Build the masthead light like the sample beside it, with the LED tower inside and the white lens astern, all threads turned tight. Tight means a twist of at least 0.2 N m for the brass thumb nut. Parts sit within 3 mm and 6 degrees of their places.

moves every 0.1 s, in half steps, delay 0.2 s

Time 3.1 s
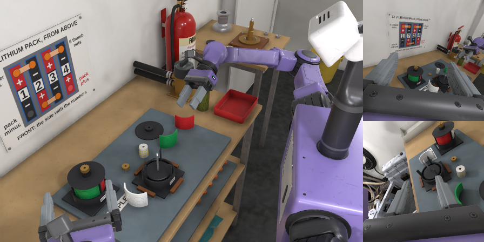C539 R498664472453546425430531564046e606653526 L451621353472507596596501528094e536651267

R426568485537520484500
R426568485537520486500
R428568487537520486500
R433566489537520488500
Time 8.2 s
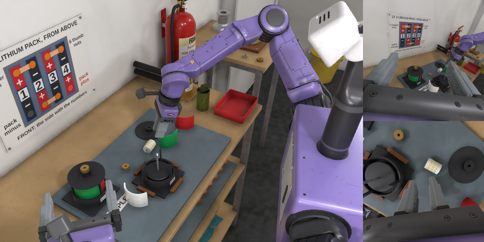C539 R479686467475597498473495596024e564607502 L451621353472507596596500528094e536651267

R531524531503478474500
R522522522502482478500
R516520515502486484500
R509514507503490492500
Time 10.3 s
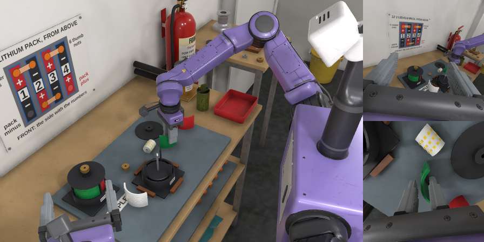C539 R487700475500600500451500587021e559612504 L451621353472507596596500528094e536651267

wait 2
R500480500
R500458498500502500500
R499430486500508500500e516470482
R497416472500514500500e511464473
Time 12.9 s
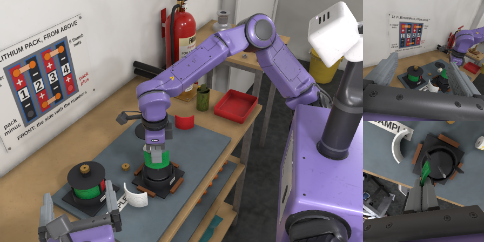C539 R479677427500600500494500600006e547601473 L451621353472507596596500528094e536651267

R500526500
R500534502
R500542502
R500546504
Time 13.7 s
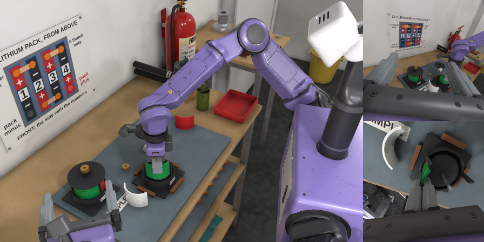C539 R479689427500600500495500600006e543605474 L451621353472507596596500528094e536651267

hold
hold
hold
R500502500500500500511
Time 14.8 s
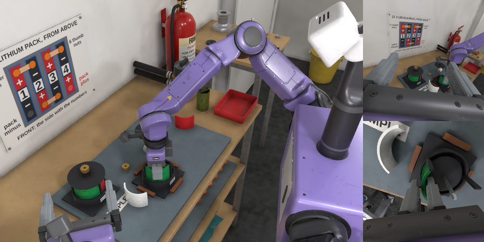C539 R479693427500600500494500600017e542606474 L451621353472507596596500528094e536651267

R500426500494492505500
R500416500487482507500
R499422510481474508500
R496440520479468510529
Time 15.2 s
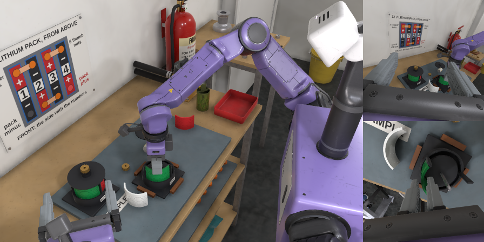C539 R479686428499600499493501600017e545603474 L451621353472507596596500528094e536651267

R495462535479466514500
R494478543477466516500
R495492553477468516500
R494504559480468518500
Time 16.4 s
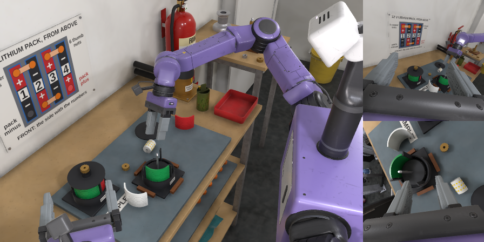C539 R476680456481587455433522571046e564622513 L451621353472507596596500528094e536651267

R491546569485474530500
R490546563485474530500
R491550553485476530500
R490550539487478529500
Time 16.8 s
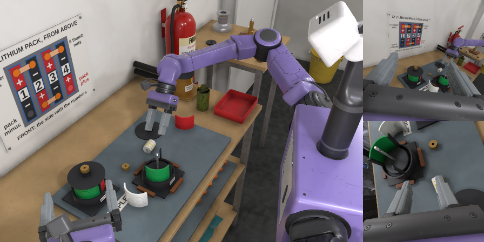C539 R474688470475577442418515555046e569634520 L451621353472507596596500528094e536651267

R492544521490482525500
R493534507494488519500
R496518498
R498508498498498504500
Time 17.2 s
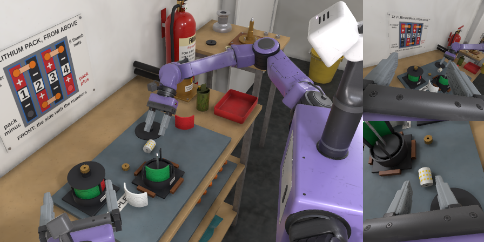C539 R473697478471567431409503542046e571643523 L451621353472507596596500528094e536651267

R500500498
hold
hold
R495508490
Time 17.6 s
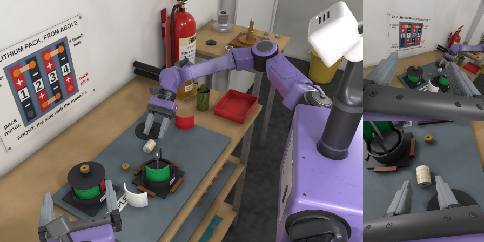C539 R472699478470564430408499539046e570645523 L451621353472507596596500528094e536651267

R490518479
R487524471
R487526471
R492520477
R494514484
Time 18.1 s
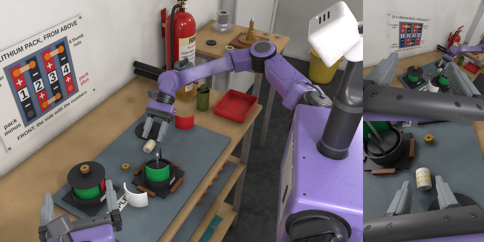C539 R471702475470564430408500539046e568646522 L451621353472507596596500528094e536651267

R497506492
hold
hold
R500500500500500500479
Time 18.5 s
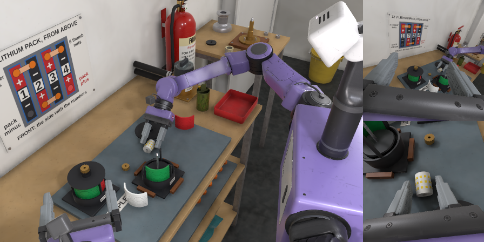C539 R469705472470564430408500539046e566647521 L451621353472507596596500528094e536651267

hold
hold
hold
hold
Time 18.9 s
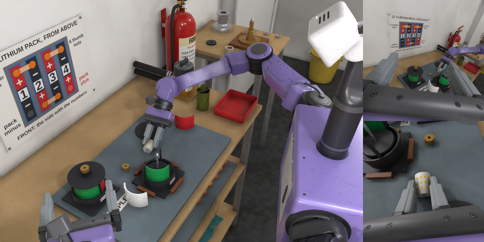C539 R469705472470564430408500539027e566647521 L451621353472507596596500528094e536651267

hold
R500482500498504496490
R500466500497508490490
R500458500494514482490
R502464500491520475500e500472496
R502468500489524471500
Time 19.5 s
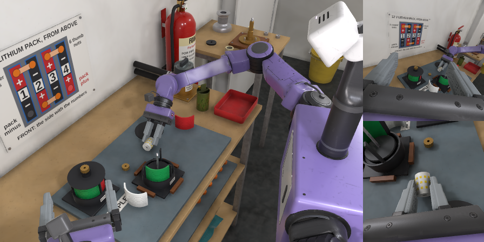C539 R469701472470564430409504542027e566646521 L451621353472507596596500528094e536651267

R502472498489526469500
R502474496491526469500
R503476492491526467500
R503478490491526469500
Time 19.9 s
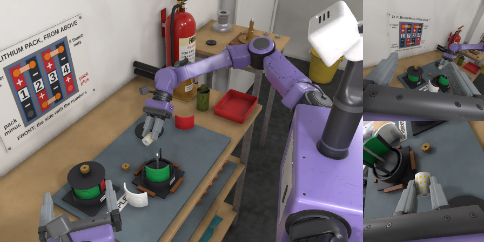C539 R469696471471565430419523555027e566641521 L451621353472507596596500528094e536651267

R503478488491528469500
R505480487491528469500
R505480487491528469500
R505480485491526469500
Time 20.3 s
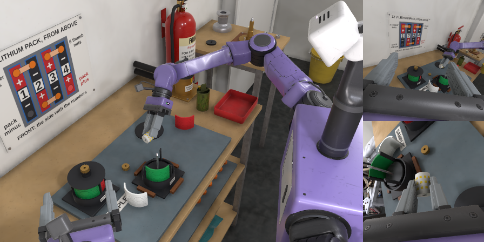C539 R470691470473567431437542566027e566637520 L451621353472507596596500528094e536651267

R504482483491528469500
R504480483491528469500
R506482483491528469500
R506482481491526469500
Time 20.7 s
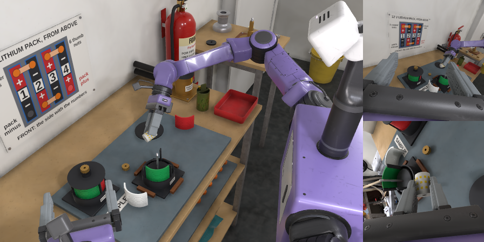C539 R471688467474568432460557572027e566634519 L451621353472507596596500528094e536651267

R506484481491528469500
R504484480491528471500
R506484479493528471500
R506484479493528471500
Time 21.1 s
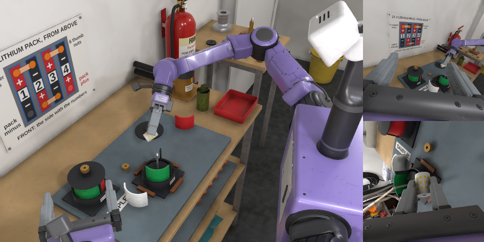C539 R472685463476569432486567573027e566631518 L451621353472507596596500528094e536651267

R506484479493528469500
R506484479491528469500
R506484477493528469500
R508486477493530471500
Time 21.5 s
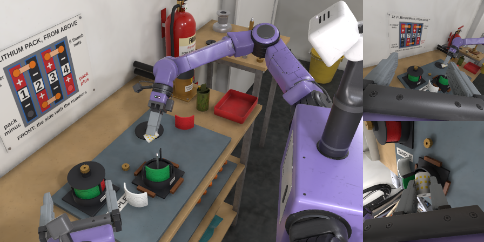C539 R473682459477571433513570570027e565627516 L451621353472507596596500528094e536651267

R508486477493530471500e498472484
R508484477493530471500
R506484477493528471500e497480488
R506486477493528471500e497492494
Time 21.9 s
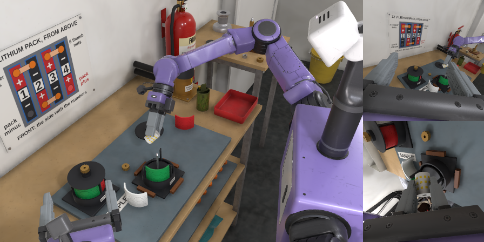C539 R474679455478572434540568561027e565623514 L451621353472507596596500528094e536651267

R506488477493530471500e497492494
R508488477493530469500
R506486477493530471500e497486490
R506488477493530471500e497492494
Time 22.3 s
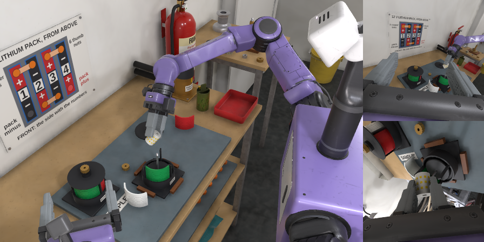C539 R475677451480573435563561548027e565620512 L451621353472507596596500528094e536651267

R506488477493530471500e497492492
R508490479495530470500e497488490
R506490479495530470500e497488490
R506490479495530470500e495494494
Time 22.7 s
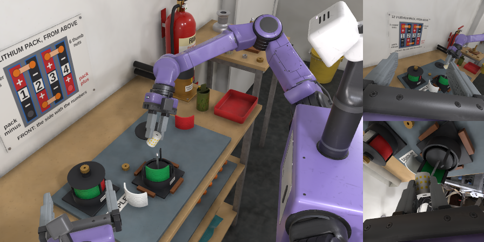C539 R476674446481574435582548531027e564617510 L451621353472507596596500528094e536651267

R506490479493530471500
R506492481493530471500e495496494
R506492481495530472500e495496494
R506496481495530472500
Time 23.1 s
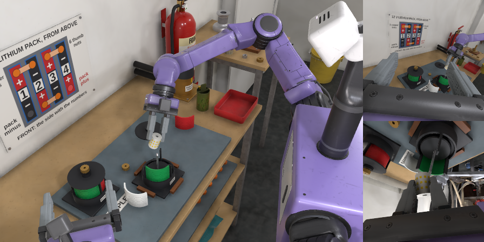C539 R477673443483575436594532512027e563616509 L451621353472507596596500528094e536651267

R504498483495530472500
R505502485495530472500e493494493
R503504490495528474500e494502499
R503508494496522478500e494506501
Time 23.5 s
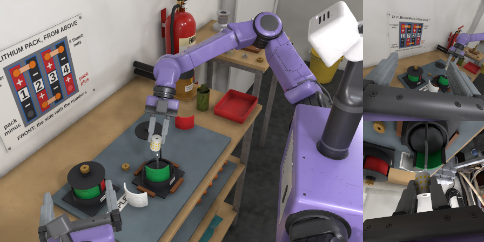C539 R478672439484576437599514492027e563614507 L451621353472507596596500528094e536651267

R502508498496516484500
hold
hold
R500500500
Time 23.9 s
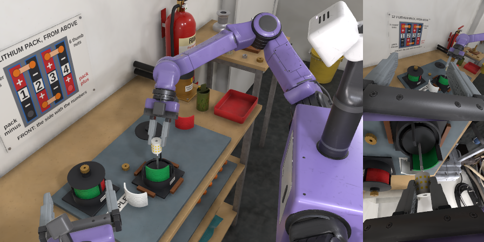C539 R479673438486576437598501479027e561615507 L451621353472507596596500528094e536651267

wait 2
R500504500
R502510502
R502516502
R502520502
R500528500
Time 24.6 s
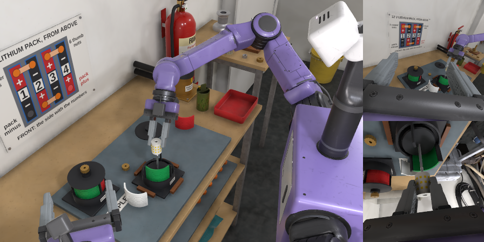C539 R479674438486576437598500478027e561615507 L451621353472507596596500528094e536651267

R500538500500502500500
R500552500
R500562500
R500562500
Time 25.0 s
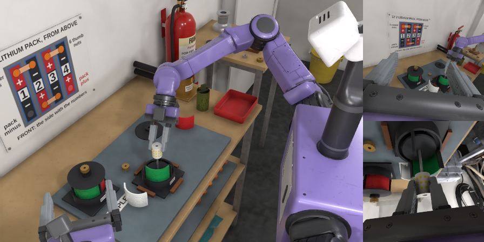C539 R479679438486576437598500478027e560616508 L451621353472507596596500528094e536651267

R500554500
R500542500
R502530500
R502516502
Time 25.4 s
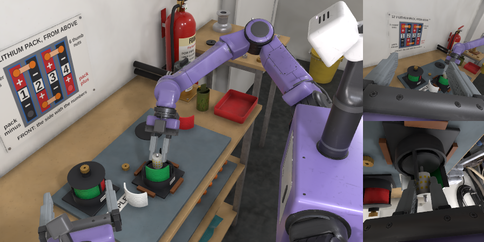C539 R479690438485576437597500478027e558621508 L451621353472507596596500528094e536651267

hold
R500502502
hold
hold
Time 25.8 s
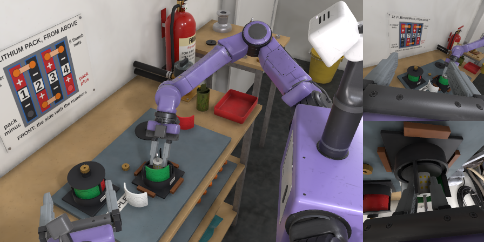C539 R479694438485576437597500477027e557622509 L451621353472507596596501528094e536651267

R500502500502500500511
hold
hold
hold
hold
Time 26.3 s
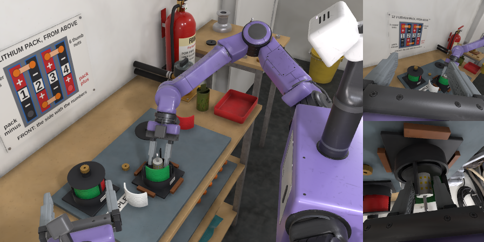C539 R479695438485577438597500477038e557622509 L451621353472507596596500528094e536651267

hold
R500480504
R501456508
R501432512
R506426516500498500500
R509438525505490506500
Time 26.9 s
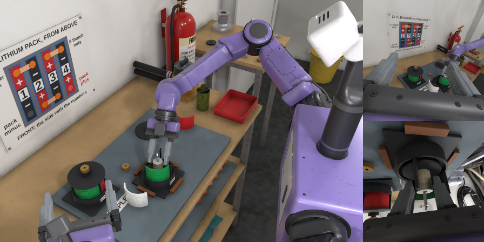C539 R479691439485577438597500477038e558621509 L451621353472507596596500528094e536651267

R512460535511482511486
R514484543518474516500
R516500545520470518500
R517508547520468518500
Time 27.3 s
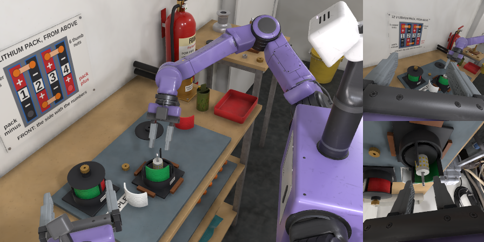C539 R480680443486578439598504483035e563617510 L451621353472507596596500528094e536651267

R517508547520468516500
R515510547520468516500
R514510545520468516500
R517510547519466514500
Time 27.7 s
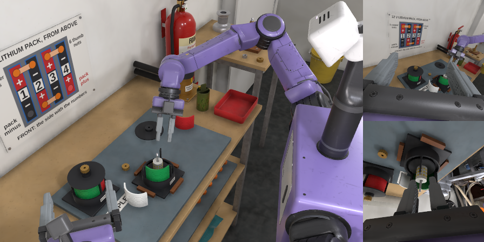C539 R483680452488584447598517504024e567617511 L451621353472507596596500528094e536651267

R517508547519466514500
R517508547519466512500
R516508545519466512500
R516510545519466510500
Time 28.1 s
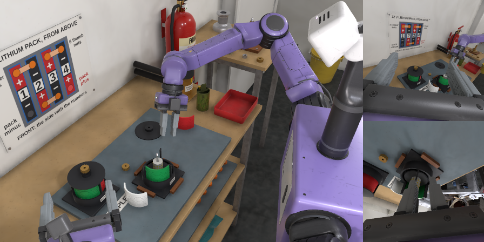C539 R486682461490589455593525528024e570617513 L451621353472507596596500528094e536651267

R516510545517464510500
R517510547517464510500
R517510547517464510500
R514510545519464508500
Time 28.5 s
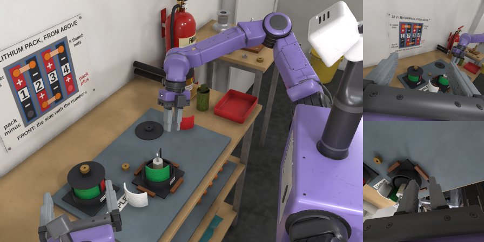C539 R489684469492593464582527551024e573617514 L451621353472507596596500528094e536651267

R514508545519464506500
R514508545519464506500e512492499
R516508545517462506500e512492499
R516510545517462504500
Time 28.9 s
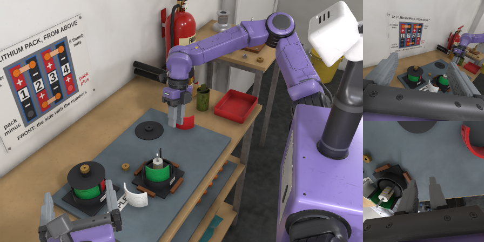C539 R492685478494596473566524571024e575617515 L451621353472507596596501528094e536651267

R516510545516462502500
R514510543516462502500
R514512543516462502500
R514512543516462502500
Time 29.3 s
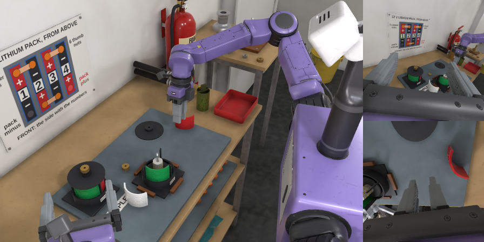C539 R495687486496598482545518587024e578616515 L451621353472507596596501528094e536651267

R514512541516462500500
R514514537516464498500
R511516533514466499500
R508514523512474499500
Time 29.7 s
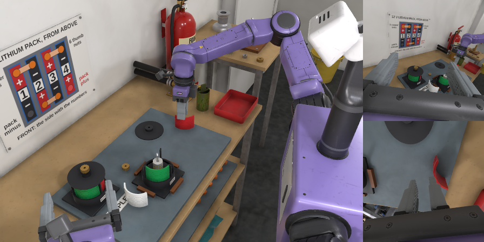C539 R498689494498600492522509597024e579616515 L451621353472507596596500528094e536651267

R505512514508480499500
hold
R500502502502496500500
hold
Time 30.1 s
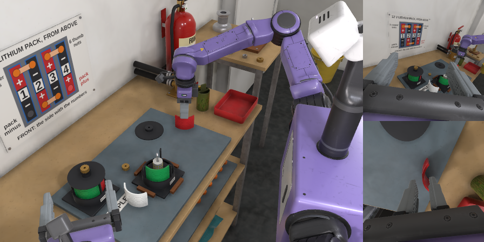C539 R500692499500600499503501600024e580616515 L451621353472507596596500528094e536651267

hold
R500514500
R500528500
R500536500
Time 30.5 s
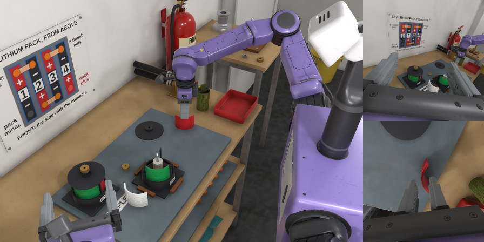C539 R500692499500600500501500600024e580616515 L451621353472507596596500528094e536651267

R500536500
R500526500
R502516500
R500506500
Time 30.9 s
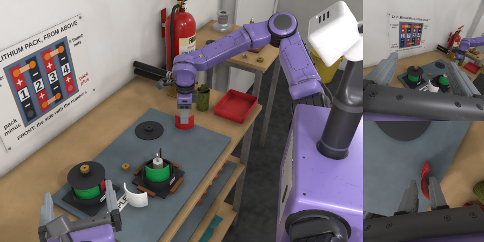C539 R500699499500600500502500600024e578618516 L451621353472507596596500528094e536651267

hold
hold
R500500500500500500482
hold
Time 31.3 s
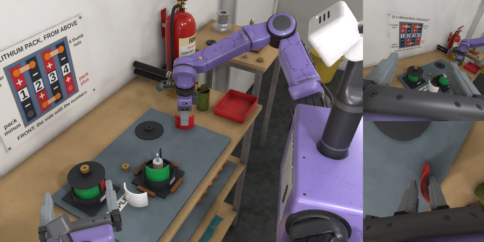C539 R500700499500600500502500600024e578618516 L451621353472507596596500528094e536651267

hold
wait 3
R500478500500496500500
R500460498500488500500
R499450492500478500500
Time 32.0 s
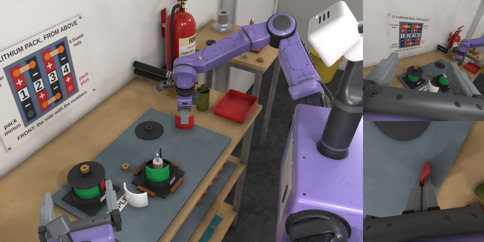C539 R500700499500600500502500600006e578618516 L451621353472507596596500528094e536651267

R499456486500468500500
R496466476500460500500
R493474467500458500500
R492478459500458500500
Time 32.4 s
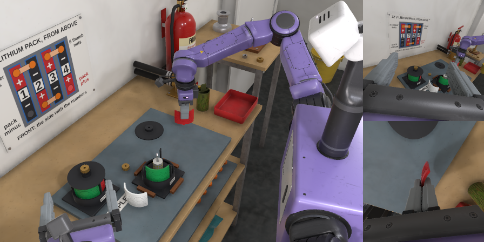C539 R500693498500600500489500599006e579616515 L451621353472507596596501528094e536651267

R492480457500458500500
R491482455500458498500
R491484455500458498500
R491482455500456500500
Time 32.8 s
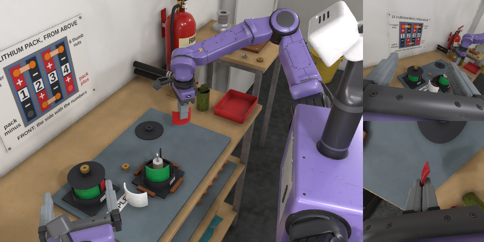C539 R498688491500600500462500593006e577613513 L451621353472507596596500528094e536651267

R491482455500456500500
R491484453500458500500
R491484453500458500500
R491484453498458500500
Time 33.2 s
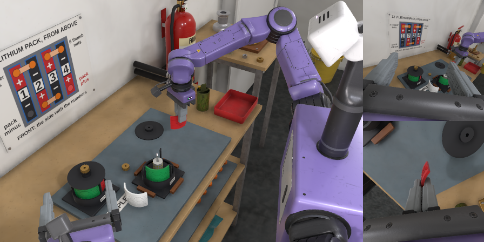C539 R497685482500600500438500578006e573611510 L451621353472507596596500528094e536651267

R491484453498458500500
R491484451498458500500
R491486451500458500500
R489486453500458500500
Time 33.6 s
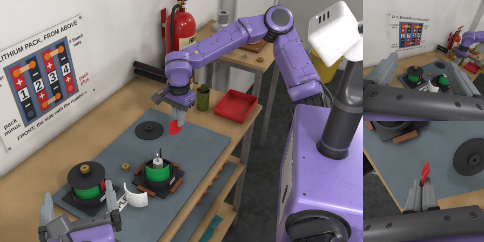C539 R495682473500600500419500558006e570609507 L451621353472507596596500528094e536651267

R489486453500458500500
R491486453500458500500
R491486453500458500500
R491486455498458500500
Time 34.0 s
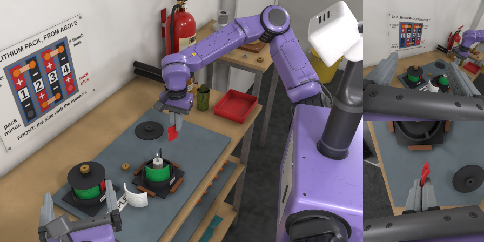C539 R493679464500600500406500534006e565607503 L451621353472507596596500528094e536651267

R491488455498458500500e482490476
R492490457500458500500
R492490457500458500500
R492492457500458500500
